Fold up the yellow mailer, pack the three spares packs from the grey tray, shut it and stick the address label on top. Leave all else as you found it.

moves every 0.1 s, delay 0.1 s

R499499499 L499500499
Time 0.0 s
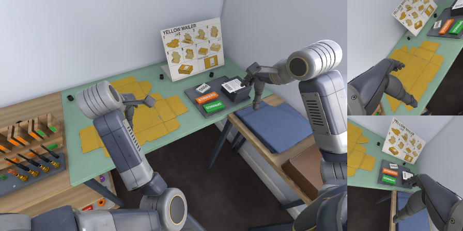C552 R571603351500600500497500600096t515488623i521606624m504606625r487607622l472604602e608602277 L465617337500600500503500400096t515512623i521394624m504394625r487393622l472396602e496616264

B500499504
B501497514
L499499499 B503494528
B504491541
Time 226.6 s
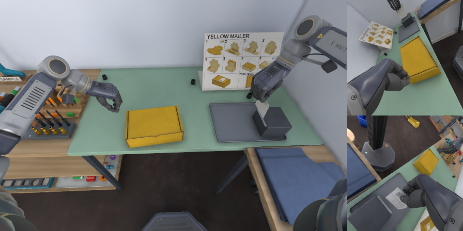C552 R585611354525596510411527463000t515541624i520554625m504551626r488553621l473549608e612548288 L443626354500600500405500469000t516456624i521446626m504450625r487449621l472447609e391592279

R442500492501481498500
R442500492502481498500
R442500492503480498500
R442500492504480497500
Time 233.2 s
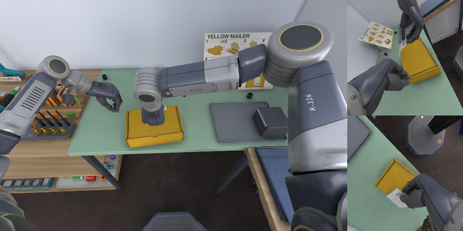C552 R487621350489557581508582444000t515541624i522554625m504551626r488553621l472547609e559545316 L443626354500600500405500469000t516456624i521446626m504450625r487449621l472447609e392592278

hold
hold
hold
Rm500496499l500502501
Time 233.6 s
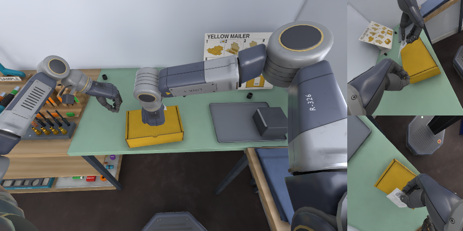C552 R487621350489557581508582444000t515541624i521554625m504551626r488553621l474546608e559545316 L443626354500600500405500469000t516456624i521446626m504450625r487449621l472447609e392592278

hold
hold
hold
hold
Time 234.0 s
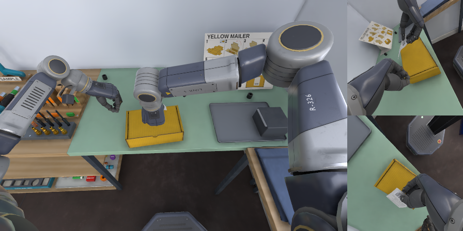C552 R487621350489557581508582444000t515541624i521554625m504550626r488553621l474548608e559545316 L443626354500600500405500469000t516456624i521446626m504450625r487449621l472447609e392592278

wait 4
R502505494501498495500 L520502502498504500500
R504511489502496490500l499501500 L539504505497508499500
R504513490502496491500 L546504506497509498500
R503512493501497494500 L545505506497508498500e523498526
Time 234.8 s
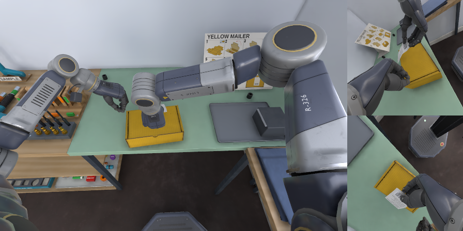C552 R488623348490557582516582445000t515541624i521554625m504550626r488553621l474547608e556545316 L451627355501600497403500475000t516456624i521446626m504450625r487449621l472447609e396592284

R502510495 L543506505498507499500e522496524
R501510497500500499500 L540507505499505499500e522498521
R501512498 L536508504
R501513498 L533509504500501500500
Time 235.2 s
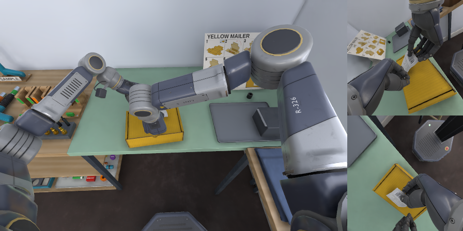C552 R488629346491556582522581446000t515541624i521553625m504550626r488553621l473548608e552547317 L470630358503600493401502485000t516456624i521446626m504450625r487449621l472447609e405591294

R501514496 L532510504
R501513494 L530511503
R501507495 L518515501
L506519499
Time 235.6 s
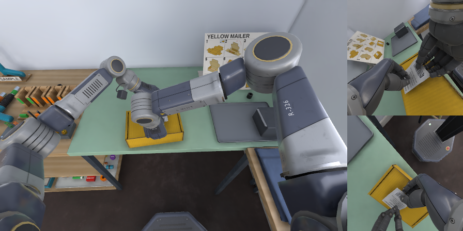C552 R489635344492557582522581446000t515541624i521553625m504550626r488553621l473548608e551551317 L483634359502600493401501486000t516456624i521446626m504450625r487449621l472447609e414592299

L500518498e502506498
R500500499 L500514498e502504499
L500507499e502502500
Rm500495497 L500506498
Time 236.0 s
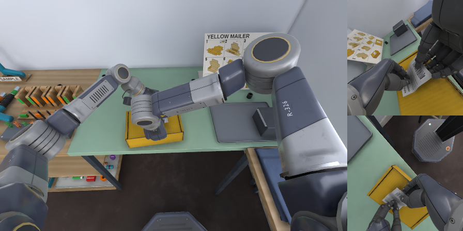C552 R489635344492557582522581446000t515541624i521553625m504550626r488553621l473548608e551551317 L485641360503600494401502486000t516456624i521446626m504451625r487449621l472447609e415595299

hold
Lt501490496i500505498m500501499
Lt501483493i499508496m501502498
Lt502481492i499509496m501503498
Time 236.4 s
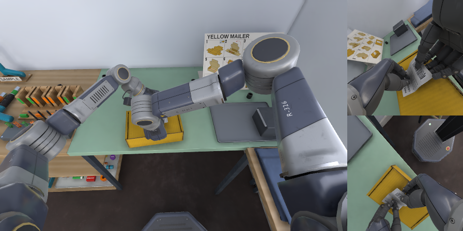C552 R488635344491557582522581446000t515541624i521553625m503550626r487553621l473548608e551551318 L485641360503600494401502486000t516456624i521447625m504451624r487449621l472447609e415595299

Rt500504499i500498500m500498499r500499499
Rt500501500i500500501m500500501r500499500 Lm500503499
Rt500498500i500501500m500502500r500502500l500501500 Lt502484493
Rt500497500i500503500m500503500r500503500
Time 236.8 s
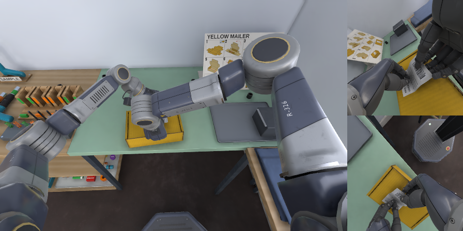C552 R489635344492556582522581446000t515540624i521554626m503550626r487554621l472548608e551551318 L485641360503600494401502486000t515454624i521446625m504451624r487449621l472447609e415595299

Rt500496500i500506500m500505500r500504500l499504500
Rt500492500i500509500m500513500r500508500l499512501
Rt500485500i500515499m500518499r500515500l500521501
Rt500485500i500514500m500522498l500519501
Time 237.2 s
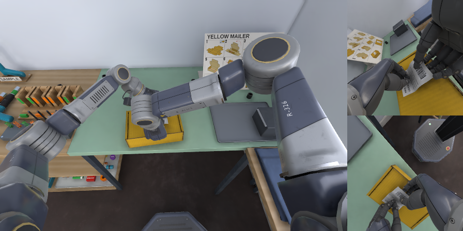C552 R488635344492556582522581446008t515535624i521560626m503556626r487559621l471553608e551551318 L485641360503600494401502486000t515454624i521446625m504451624r487449621l472447609e415595299

Ri500509500m501513499r501510500l500512500
Rm501504500r500509500l500507500
Rr500508500l501506500
Rm500499501r500507500l501503500
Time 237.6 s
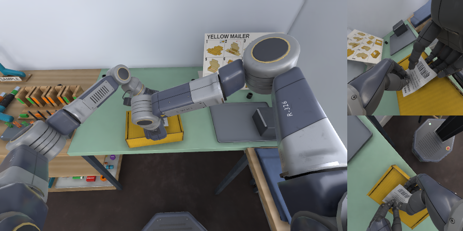C552 R489635344492556582522581446038t515521624i521573625m504575624r488574621l471573609e551551318 L485641360503600494401502486000t515454624i521446625m504452624r487449621l472447609e415595299

hold
Rr500503501
Rr500495501
Rr500494500
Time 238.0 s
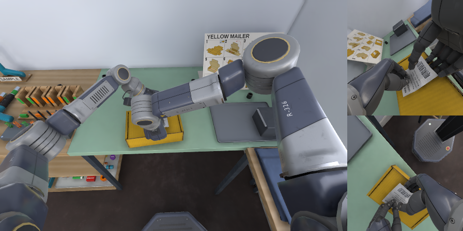C552 R489635344492557582522581446039t515520624i521573625m504574625r488580621l472576609e551551318 L485641360503600494401502486000t515454623i521446625m504452624r487449621l472447609e415595299

R502498494
R503497484r500498500
R504497477
R504497475
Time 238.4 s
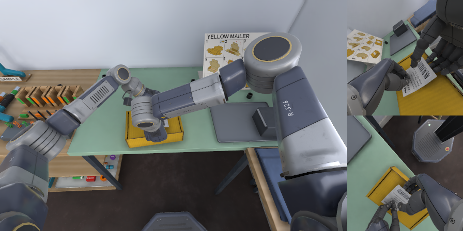C552 R489635341491557582522581446038t515520624i521573625m504574625r488574622l472576609e551550317 L485641360503600494401502486000t515454623i521446625m504452624r487449621l472447609e415595299

R509495478 L500499498
R517491484 L500489498
R527486489 L501485491
R534482492 L504490476
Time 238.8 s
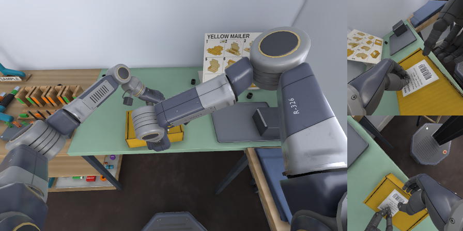C552 R493632332491556582522581446038t515520624i521573625m504574625r488574622l472576609e554547317 L485640359503600493401502486000t515454623i521446625m504451624r487449621l472447609e415595299

R537481494 L505501472
R537481495 L503510483e495507492
R537481496 L501513494e499504497
R537482497e542492484 L500510499
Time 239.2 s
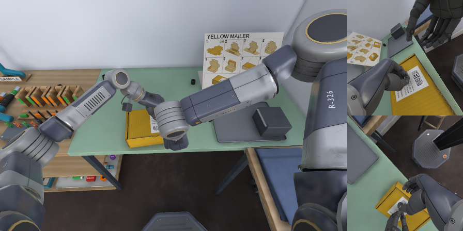C552 R509624329491556582522582446038t515520624i521573625m504574625r488574622l472576609e569539313 L486640351503600494401502486000t515454623i521446625m504451624r487449621l472447609e410597295

R528486497e536502488 L500499500t501492497i500506498m500501500
R513494498e517504495 L500488499t500499499i500502499m500499501
R502499499 L501485492t500500499i500502499
L502491478
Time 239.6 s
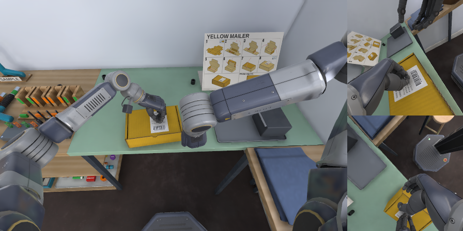C552 R520619328491557582522581446038t515520624i521573625m504574625r488574622l472576609e583537307 L486640351503600493401502486000t515455624i521445626m504451625r487449621l472447609e410597294

L503502475
L503510484
L502513494
R501500500 L501510498
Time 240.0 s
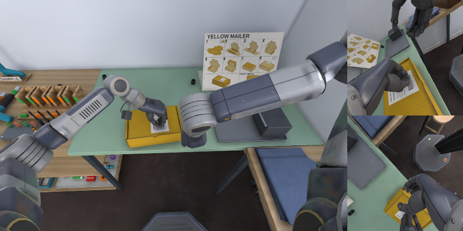C552 R520619328491557582522581446038t515520624i521573625m504574625r488574622l472576609e583537308 L487640343503600494401502486000t515456623i521446625m504451625r487449621l472447609e407600291

L500505499
hold
L499502499
hold
hold
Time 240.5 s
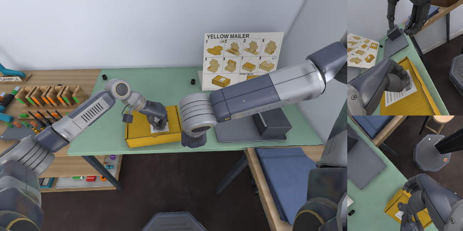C552 R520619328492557582522581446038t515520624i521573625m504574625r488574622l472576609e583537308 L488642343503600494401502486000t515456623i521446625m504451624r487449621l472447609e408601290

hold
hold
R499499500
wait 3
R507497500t500492500i500509500m500508500r500508500l500509500 L499489499t499501501i500499501m500495502r500496501l499496501
R514493501t500483500i500517500m500517500r500517500l500517499e519504493 L498476499t499518503i500484503m499480504r499482503l497486503e496487506
